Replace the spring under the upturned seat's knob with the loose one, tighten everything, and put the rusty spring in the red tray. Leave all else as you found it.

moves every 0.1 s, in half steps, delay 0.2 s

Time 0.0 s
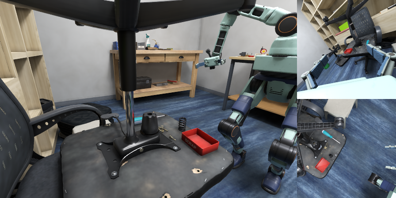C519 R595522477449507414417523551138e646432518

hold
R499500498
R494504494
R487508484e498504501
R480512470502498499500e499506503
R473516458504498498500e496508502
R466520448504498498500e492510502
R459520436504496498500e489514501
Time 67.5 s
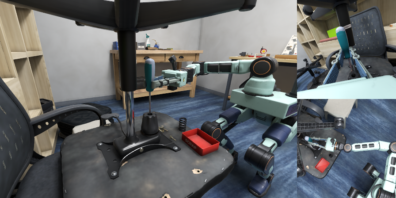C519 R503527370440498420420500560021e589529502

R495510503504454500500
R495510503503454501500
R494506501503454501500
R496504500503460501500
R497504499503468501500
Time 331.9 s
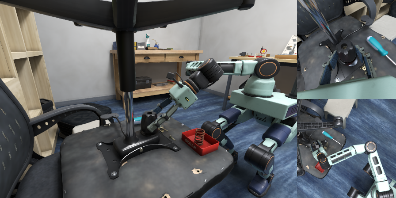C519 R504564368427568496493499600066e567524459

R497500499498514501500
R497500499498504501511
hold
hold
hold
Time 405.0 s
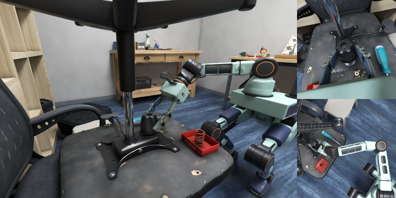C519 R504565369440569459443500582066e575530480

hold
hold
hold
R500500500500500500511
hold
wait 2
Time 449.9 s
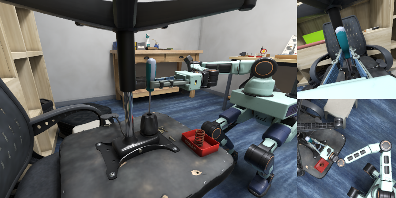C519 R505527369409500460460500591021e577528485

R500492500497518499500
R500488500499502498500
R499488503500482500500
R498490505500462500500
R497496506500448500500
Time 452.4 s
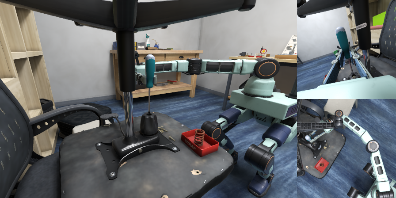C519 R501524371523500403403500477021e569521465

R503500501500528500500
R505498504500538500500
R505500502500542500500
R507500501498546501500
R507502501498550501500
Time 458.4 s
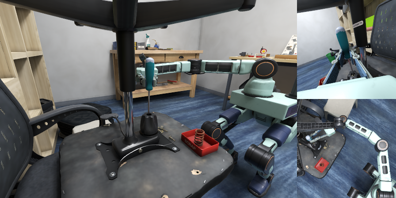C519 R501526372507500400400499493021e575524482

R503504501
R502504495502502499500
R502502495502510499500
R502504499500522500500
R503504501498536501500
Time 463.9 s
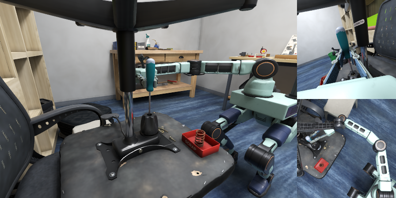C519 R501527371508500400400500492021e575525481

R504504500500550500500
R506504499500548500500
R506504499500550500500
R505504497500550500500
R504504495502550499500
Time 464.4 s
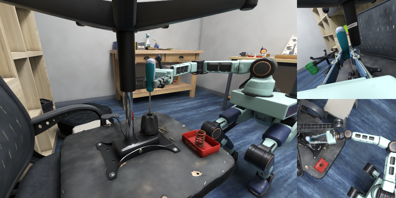C519 R503527371463499407407500537021e588526501

R504502495502552499500e482498478
R503502496500552500500e468500460
R502502495500550500500
R502500495500550500500
R502500495500550500500
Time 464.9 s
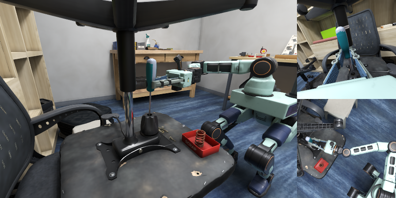C519 R504527370424500435435500576021e586528499

R501500493500550500500
R501500493500550500500
R501498493498550501500
R500498496497542499500
R500498496497532499500
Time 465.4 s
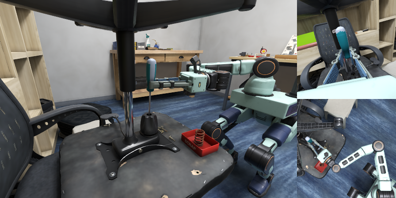C519 R505527368403500477477499597021e572530473

R501496497497518499500
R501490497500502500500
R501488502498482501500
R501490506498462501500
R499494507501448502500
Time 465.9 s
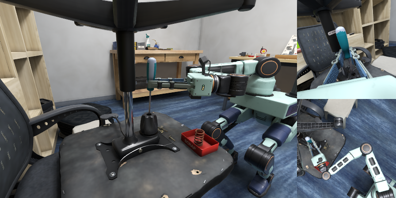C519 R505526367400500501501500600021e567530455

R499498507501440502500
R499500507501436502500
R500500509501436502500
R498500510500436500500
R496500509500436500500
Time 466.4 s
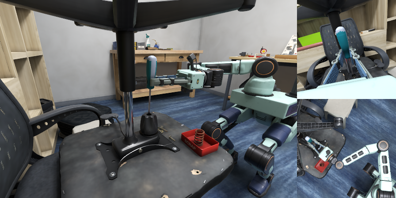C519 R505525369410498456456500590021e578528487

R495498507500436500500
R492498506502434499500
R489498506502434499500
R489498506502436499500
R492498502502442499500
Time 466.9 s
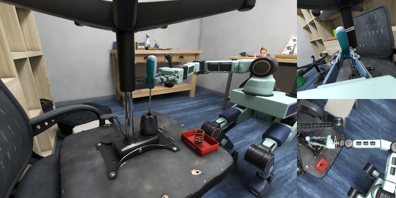C519 R504524371451498413413499549021e590526503

R493498499502446499500
R496498497502458499500
R499498498502476499500
hold
hold
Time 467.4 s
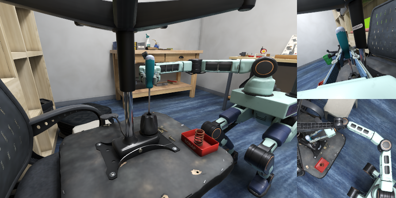C519 R501524371502500400400500498021e577523485

hold
R495510503500490500500
R491518505500480500500
R495516498500486500500
R501506493
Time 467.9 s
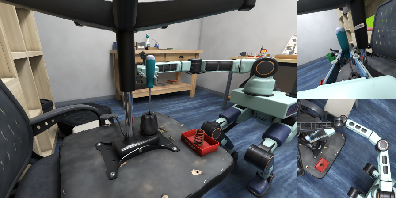C519 R501525372508500400400500492021e574523481

R502504499500500500500
R501504506
R501504502
R502504495502502499500
R503502496500512500500
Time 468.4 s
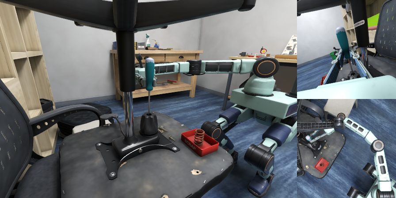C519 R501527372515500401401500485021e572524475

R503504501498522501500
R503504501500534500500
R504504500500544500500
R506504499500550500500e558512585
R506504499500550500500
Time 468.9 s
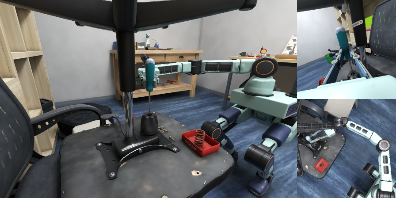C519 R501527371499500400400500501021e578524487

R505504497500548500500
R505504497500548500500
R507504496500550500500
R504504495500550500500
R503502494500548500500
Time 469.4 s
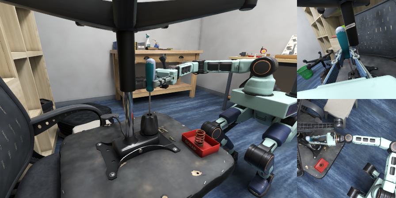C519 R503527371453500412412500547021e590526503

R503502494500550500500e467500463
R502502495500550500500
R501500493500550500500
R501500493500548500500
R501500493500550500500
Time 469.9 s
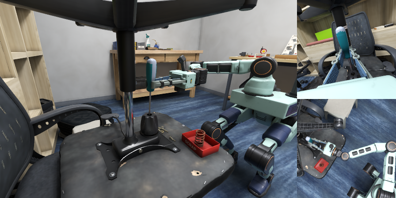C519 R505527370418500443443500582021e584528495

R499500494500550500500
R499498494498548501500
R499498494498542501500
R501498493498534501500
R500494496497518499500
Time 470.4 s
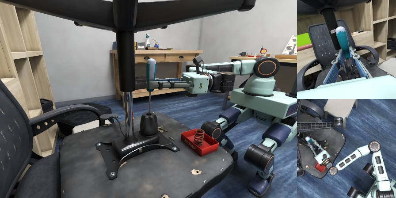C519 R505528368401500486486499599021e569530466

R501490497497502499500
R499488503497480499500
R499492507500462500500
R498494510501448502500
R499498507501440502500
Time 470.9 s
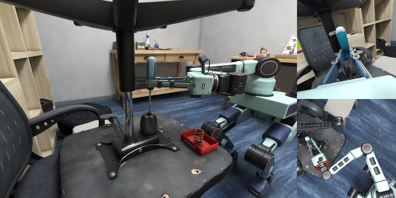C519 R505526367400500496496500600021e567530458

R499500507500436500500
R499500507500436500500
R497500508500436500500
R497500506500436500500
R495500507500434500500
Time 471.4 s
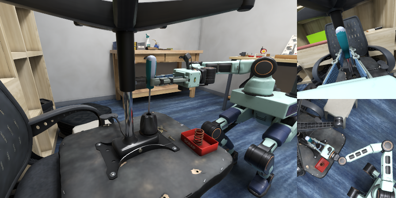C519 R504525370416499446446500584021e583528494

R493498508502434499500
R490498507502436499500
R491498505502438499500
R492500502502440499500
R493498499500446500500
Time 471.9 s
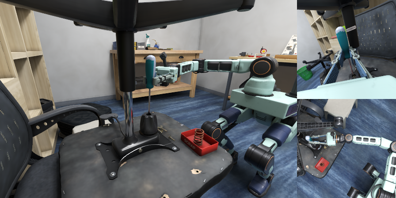C519 R503524371462499407407500538021e589524501

R495498498500456500500
R499498498500476500500
hold
hold
R498502501500500500500
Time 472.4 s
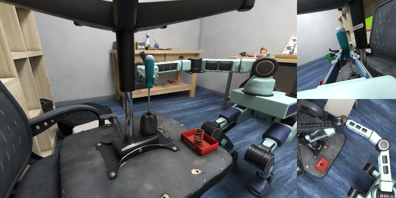C519 R501524372505500400400500495021e575522483

R496510505500490500500
R494518506500482500500
R496516497500486500500
R501506493
R502504499
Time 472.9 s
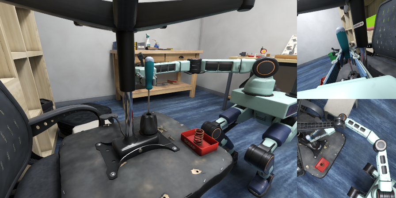C519 R500526372512500401401500488021e573522477

R501504506
R501504502
R502504495502502499500
R503502496500512500500
R503504501500524500500
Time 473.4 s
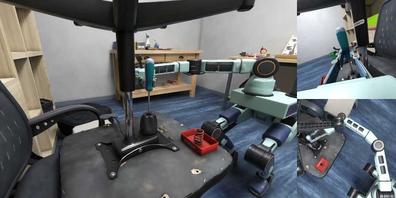C519 R500527372514500401401500486021e572523475

R503504501500536500500e546510587
R504504500500544500500
R506504499500548500500
R508504498500548500500
R507504496501548502500
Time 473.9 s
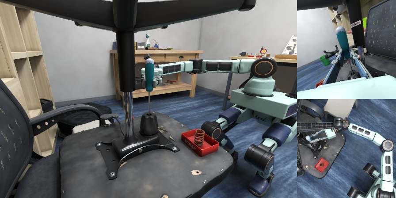C519 R501527372488500401401500512021e581524493

R507504496500548500500
R505504497500550500500
R504504495500550500500e497514495
R503502494500548500500
R502502495500548500500
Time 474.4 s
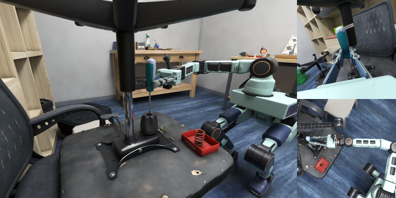C519 R503527371444500417417500556021e590527503

R502502495500550500500
R502500495498552501500
R501500493498550501500
R501500493500550500500
R501498493500552500500
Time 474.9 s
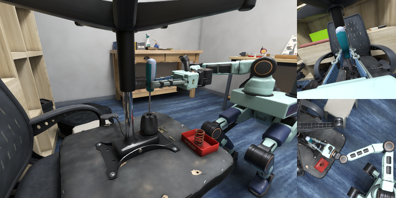C519 R505527370413500451451500587021e581531491

R501498493498550501500
R499500494498542501500
R499502494497532499500
R500496496497518499500
R499490498497502499500
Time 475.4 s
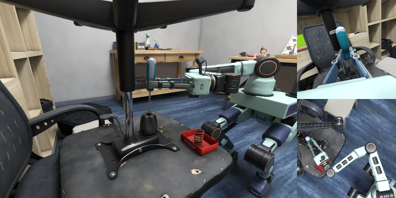C519 R505527368400499494494499600021e568533460

R499488503498480501500
R501492506501462502500
R501496511501448502500
R500498509499440503500
R498498510499436503500
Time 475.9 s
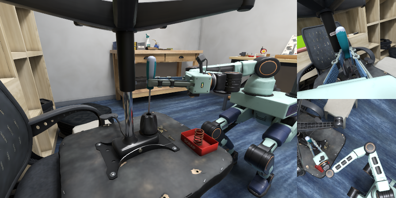C519 R505526368401499488488500599021e569532465

R500500509501436502500
R498500510500436500500
R494500510500434500500
R491500509502434499500
R492500506502434499500
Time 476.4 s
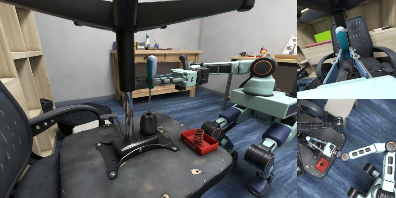C519 R505525371423497437437500577021e587530499

R489498506502434499500
R488498504502436499500
R489496501504440498500
R492496497504448498500
R496498497502458499500
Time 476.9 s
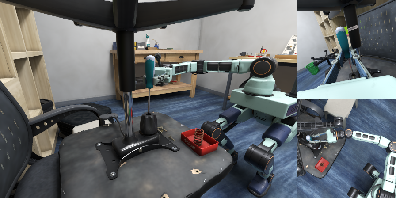C519 R502525372474498403403500526021e586525498

R499500498500478500500
R501500497500492500500
hold
R500500500
R498500501500498500500
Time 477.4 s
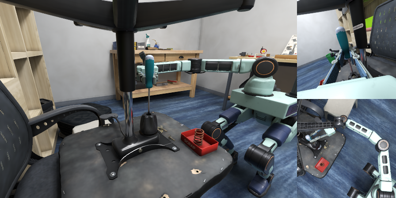C519 R501524372505500400400500495021e575522483

R497500499500488500500
R497498499500478500500
R495498498500474500500
R496498497500474500500
hold
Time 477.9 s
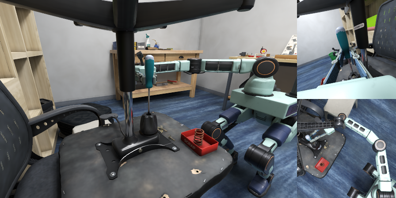C519 R500524372514500401401500486021e572522475

R501500497500496500500
hold
R500500500
R499502503
R497512504
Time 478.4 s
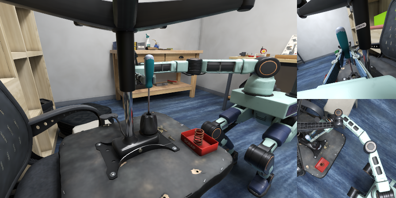C519 R500524372526500403403500474021e568521461

R497520504500502500500
R501514497
R502502495
R502502499
R501502506
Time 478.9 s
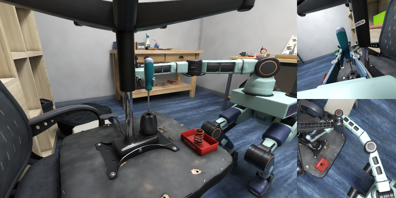C519 R500527372525500403403500475021e568523462

R501504502
R503500496500502500500
R503500496502510499500e515506549
R503502501500522500500
R504504503500534500500
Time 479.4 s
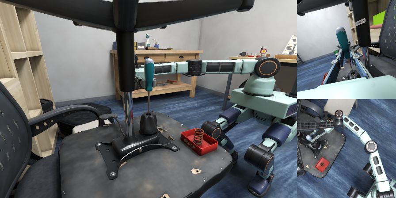C519 R500527372524500403403500476021e568523464

R505504502500542500500
R505504502500546500500
R507504501500546500500
R508504498500546500500
R508504498500548500500
